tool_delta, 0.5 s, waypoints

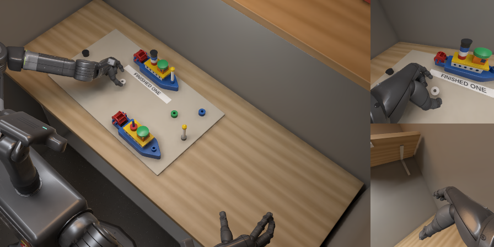R 183 1000 356, 29 33 90, 92 -34 -17, 96, tips 15 -12 123, 21 106 124, 4 106 125, -13 107 122, -28 104 102. L -216 1348 1064, 49 87 0, 0 0 -100, 39, tips 15 -9 124, 15 -84 125, 7 -44 74, -10 -40 66, -22 -39 59. Base. Camera 1405, 3 85 53, 100 -3 0

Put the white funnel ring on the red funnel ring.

R500500500500500500500 L486500526500500500471t500480500i500520500m500500501r500500500l500500500 B500501500
